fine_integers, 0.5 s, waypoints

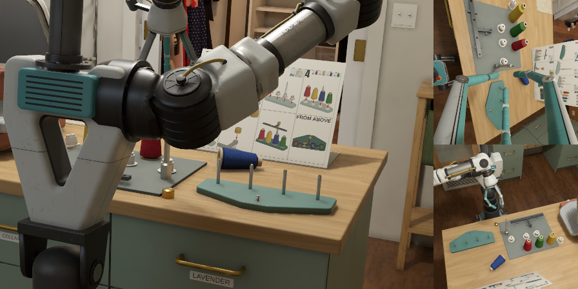R 418 -17 1158, 49 16 -85, 74 -60 31, 39, tips 0 -23 200, 23 14 200, -23 14 200. Base. Camera -1018 -604 1414, 92 30 -25, 32 -94 6
41824,-1652,115819,26101,13606,8119,3887,0,-2323,19986,2340,1373,19985,-2339,1375,19985,0,0,0

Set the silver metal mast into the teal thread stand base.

45339,-461,116306,21620,21639,4549,3058,0,-2158,19985,1935,1070,19936,-1935,1073,19935,1,0,0
